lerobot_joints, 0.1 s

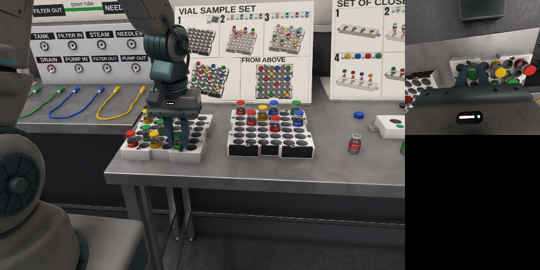R joints 8 25 -10 127 9 28 -25, 433 -115 46, 0 0 -100, 0 100 0, 22. Torso joints 551. Base. Camera -154 -304 426, 84 19 -51, 18 -98 -6
{"j1.pos": 8.1, "j2.pos": 25.0, "j3.pos": -10.3, "j4.pos": 127.4, "j5.pos": 8.9, "j6.pos": 28.3, "j7.pos": -25.4, "grip.pos": 20, "t1.pos": 551.1, "forward.pos": 0.0, "left.pos": 0.0, "turn_left.pos": 0.0}

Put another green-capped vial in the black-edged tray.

{"j1.pos": 7.8, "j2.pos": 23.9, "j3.pos": -10.7, "j4.pos": 127.4, "j5.pos": 8.5, "j6.pos": 29.5, "j7.pos": -25.1, "grip.pos": 0, "t1.pos": 551.2, "forward.pos": -0.1, "left.pos": 0.0, "turn_left.pos": 0.0}
